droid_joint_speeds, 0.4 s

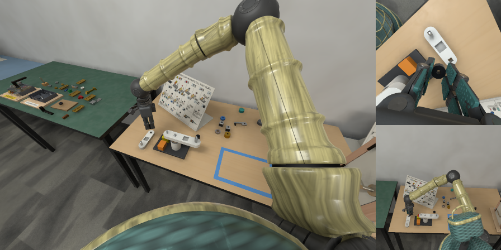R joints 120 14 47 99 -61 -54 -25, 734 31 135, 2 1 -100, 100 -1 2, 27. Torso joints 647. Base. Head -16 45. Camera 128 -22 698, 68 -19 -71, -27 -96 0

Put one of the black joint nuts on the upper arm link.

[0.09, 0.34, 0.12, 0.35, -0.18, -0.17, -1.14, 0.85, 0.001, 0.000, 0.000, 0.000, 0.00, 0.00]
